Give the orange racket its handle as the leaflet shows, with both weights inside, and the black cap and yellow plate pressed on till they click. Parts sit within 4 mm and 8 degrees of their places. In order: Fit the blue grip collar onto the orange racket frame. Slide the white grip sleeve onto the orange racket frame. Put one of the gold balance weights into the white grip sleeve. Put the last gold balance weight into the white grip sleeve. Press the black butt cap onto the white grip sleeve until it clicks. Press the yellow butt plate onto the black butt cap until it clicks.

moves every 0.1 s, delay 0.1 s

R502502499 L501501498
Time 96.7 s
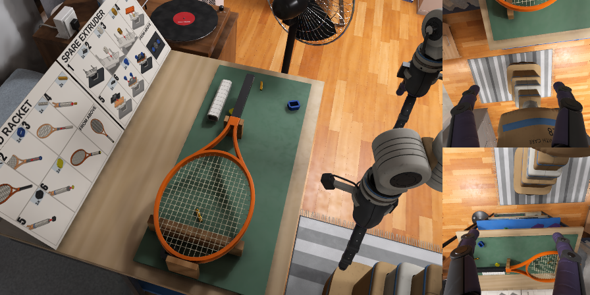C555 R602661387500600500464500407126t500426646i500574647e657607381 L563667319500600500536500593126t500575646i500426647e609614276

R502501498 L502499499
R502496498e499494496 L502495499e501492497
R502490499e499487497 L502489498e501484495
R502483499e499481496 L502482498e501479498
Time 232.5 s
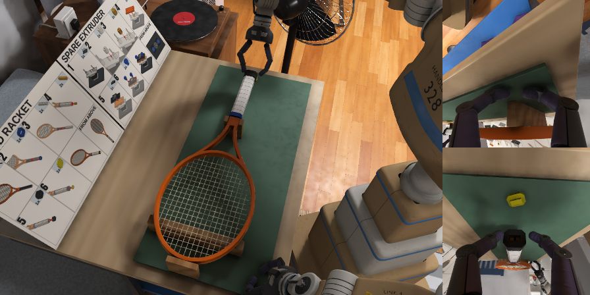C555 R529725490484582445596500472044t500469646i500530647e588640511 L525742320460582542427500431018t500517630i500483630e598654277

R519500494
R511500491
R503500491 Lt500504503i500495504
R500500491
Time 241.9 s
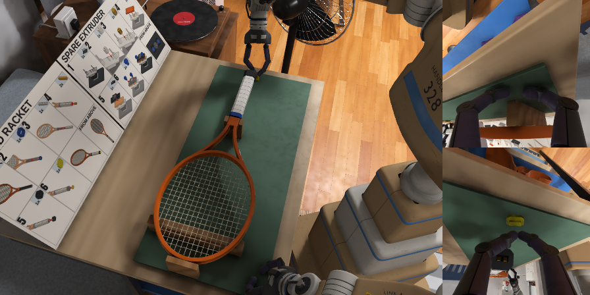C555 R532733495500585447600501501000t500495646i500510647e576645501 L524742319461582542427500431018t500518631i500483632e598653277

R500501498516500500500t500480500
R500501498518499500500 Li500499501
R500501498518499500500t500494500
R500501499518500500500 Li500499500
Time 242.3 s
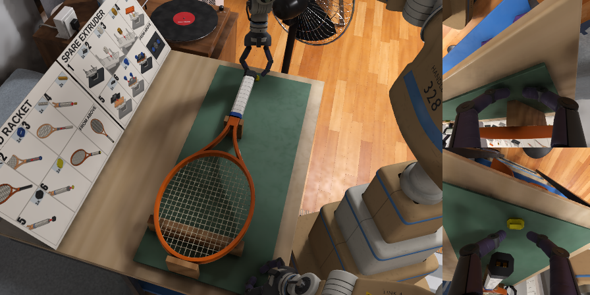C555 R532734496500594465600500501038t500473646i500527647e579639504 L524742319461582542427500431018t500517630i500483631e598653277

R500503499516500500500 Lt500500499
R500504498513499500500
R501506498508499500500
R501508499
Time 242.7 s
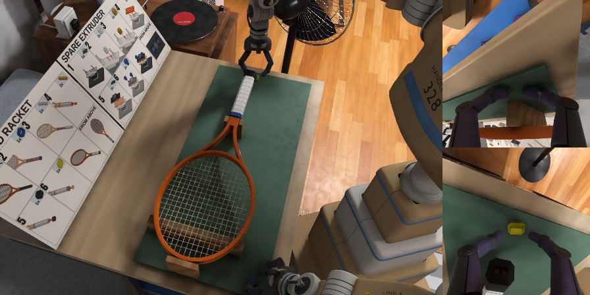C555 R532735496500599487600500502042t500471646i500529647e579637504 L524742319461582542427500431018t500517630i500483631e598653277

R501509500501500500500
R501509500 Li500500501
R501506499
hold
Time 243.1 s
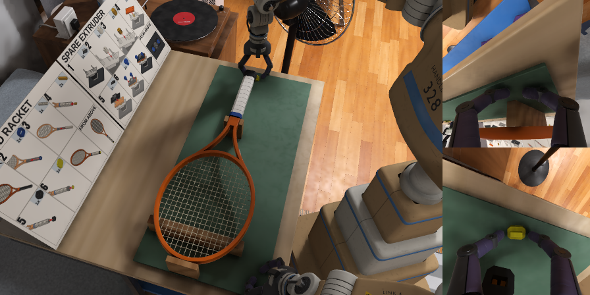C555 R532738496500599490600500502042t500471646i500529647e577638503 L524742320461582542427500431018t500517630i500483631e598653277

hold
R501496499498500500500
R501490500495501500500
R501490502490501500500 Li500499500
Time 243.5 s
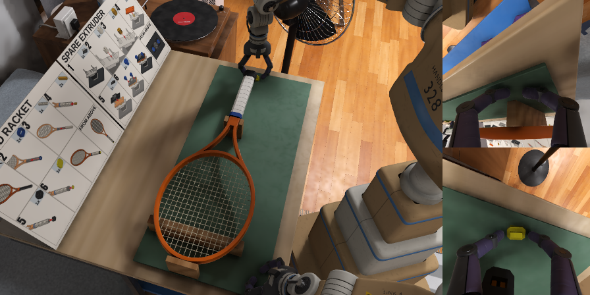C555 R532738496501599489600500502042t500470646i500529647e577638503 L524742320461582542427500431018t500517630i500483631e598653277

R502495502485500500500
R502498503482500500500
R501499504481501501500
R501499504481501501500
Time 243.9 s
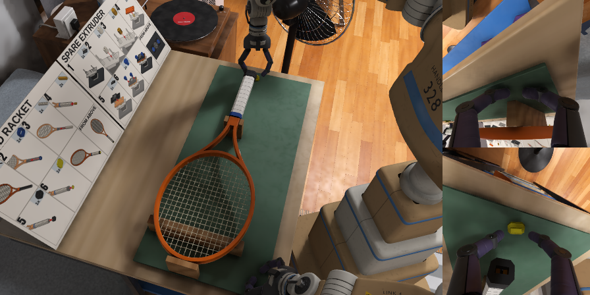C555 R532735497501596470600499502042t500470646i500529647e578639503 L524742320461582542427500431018t500517629i500483630e598653277

R501498503483501501500 Lt500500501
R501498501488500500500
R502499499493500500500
Li500500501
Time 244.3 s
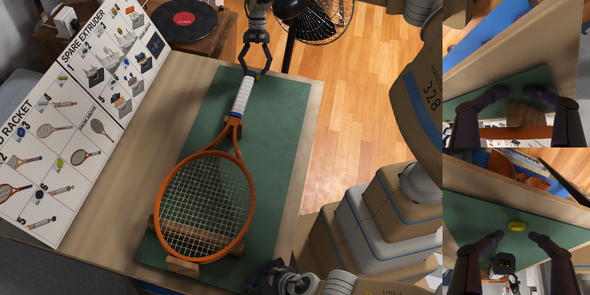C555 R531734498500586449600500501042t500470646i500529647e574646498 L524742319461582542427500431018t500517630i500483630e598653277

R502500499
hold
Lt500501500
hold
Rt500493502i500507501
Rt500482503i500521503
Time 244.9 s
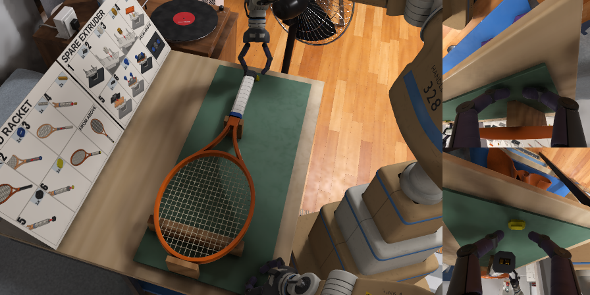C555 R531734498500585447600500501042t500470646i500529647e574647498 L524742319461582542427500431018t500517630i500483631e598653277

Rt500464502i500535502
Rt500466499i500537498
Rt500474496i500526496
hold
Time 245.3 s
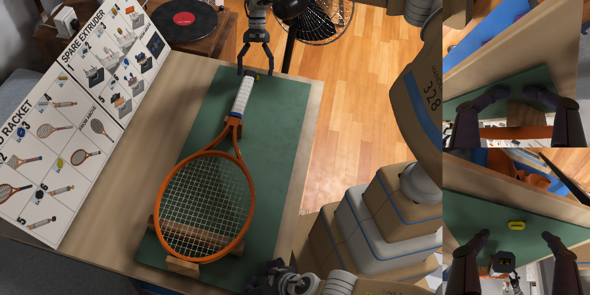C555 R531734498500585447600500501106t500438649i500561650e574647498 L524742319461582542427500431018t500518630i500483631e598653277

hold
hold
Ri500501500
Lt500500501
